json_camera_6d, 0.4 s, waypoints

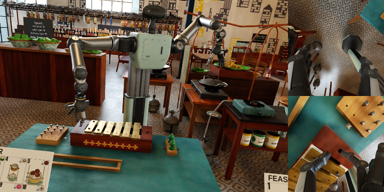R -406 158 1282, -14 92 35, -70 -35 63, 25, tips 0 -23 145, 23 102 129, 0 20 146, -23 98 133. L 569 -254 1631, -9 95 31, -90 5 -43, 126, tips 0 76 145, 23 -74 147, 0 -74 147, -23 -74 147. Base. Camera 1517, 9 -95 -31
{"right": {"position": [-0.406, 0.158, 1.282], "rotation": [-0.702, 0.157, -0.694, -0.698, -0.347, 0.627], "gripper": 0.025, "thumb": [0.000, -0.023, 0.145], "index": [0.023, 0.102, 0.129], "middle": [0.000, 0.020, 0.146], "ring": [-0.023, 0.098, 0.133]}, "left": {"position": [0.569, -0.254, 1.631], "rotation": [0.419, 0.317, -0.851, -0.904, 0.053, -0.425], "gripper": 0.126, "thumb": [0.000, 0.076, 0.145], "index": [0.023, -0.074, 0.147], "middle": [0.000, -0.074, 0.147], "ring": [-0.023, -0.074, 0.147]}, "base": [0.000, 0.000, 0.000]}

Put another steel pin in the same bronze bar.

{"right": {"position": [-0.498, 0.173, 1.308], "rotation": [-0.703, 0.157, -0.694, -0.699, -0.331, 0.633], "gripper": 0.024, "thumb": [0.000, -0.022, 0.145], "index": [0.023, 0.103, 0.129], "middle": [0.000, 0.020, 0.146], "ring": [-0.023, 0.105, 0.127]}, "left": {"position": [0.570, -0.253, 1.630], "rotation": [0.419, 0.318, -0.851, -0.904, 0.053, -0.425], "gripper": 0.126, "thumb": [0.000, 0.076, 0.145], "index": [0.023, -0.074, 0.147], "middle": [0.000, -0.074, 0.147], "ring": [-0.023, -0.074, 0.147]}, "base": [0.000, 0.000, 0.000]}
